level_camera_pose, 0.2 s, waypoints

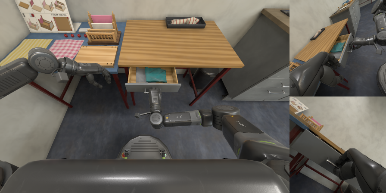R 44 559 346, -2 69 72, -1 -72 69, 0, tips 15 36 124, 21 49 124, 4 48 122, -12 51 120, -28 51 109. L -207 399 299, 18 98 -7, -76 9 -64, 29, tips 15 -25 124, 20 -69 125, 4 -69 125, -13 -69 122, -27 -71 109. Base. Head 0 54. Camera 1287, 0 87 49, 100 0 0
R511640337498569572499428569000t500500500i500500500m500500500r500500500l500500500 L448600325518598493424509436029t500500500i500500500m500500500r500500500l500500500 B500500500 E500500

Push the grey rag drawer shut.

R511639344497569572500428569000t503530486i499492497m500498499r500499500l500498500
